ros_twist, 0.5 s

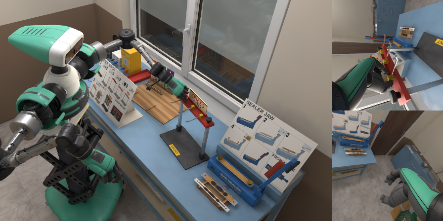R 436 -452 461, 0 0 -100, 100 1 0, 38, tips 15 21 124, 23 73 126, 6 73 125, -10 40 66, -21 39 59. L 597 236 316, 54 42 -73, -64 76 -3, 3, tips 16 -33 124, 16 -58 125, 7 -45 63, -10 -43 56, -22 -42 51. Base. Camera 740 -1002 1317, -14 73 -66, 97 23 4

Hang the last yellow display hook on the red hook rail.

right_twist: {linear: {x: 0.000, y: 0.000, z: 0.000}, angular: {x: 0.00, y: 0.00, z: 0.00}}
right_gripper: {position: 0.038}
right_thumb: {thumb_x: 0.000, thumb_y: 0.000, thumb_z: 0.000}
right_index: {index_x: 0.000, index_y: 0.000, index_z: 0.000}
right_middle: {middle_x: 0.000, middle_y: 0.000, middle_z: 0.000}
right_ring: {ring_x: 0.000, ring_y: 0.000, ring_z: 0.000}
right_little: {little_x: 0.000, little_y: 0.000, little_z: 0.000}
left_twist: {linear: {x: 0.000, y: 0.000, z: -0.006}, angular: {x: 0.00, y: 0.00, z: 0.00}}
left_gripper: {position: 0.000}
left_thumb: {thumb_x: -0.003, thumb_y: 0.016, thumb_z: 0.008}
left_index: {index_x: -0.003, index_y: -0.015, index_z: 0.010}
left_middle: {middle_x: 0.000, middle_y: 0.000, middle_z: 0.000}
left_ring: {ring_x: 0.000, ring_y: 0.000, ring_z: 0.000}
left_little: {little_x: 0.000, little_y: 0.000, little_z: 0.000}
cmd_vel: {linear: {x: 0.000, y: 0.000}, angular: {z: 0.000}}
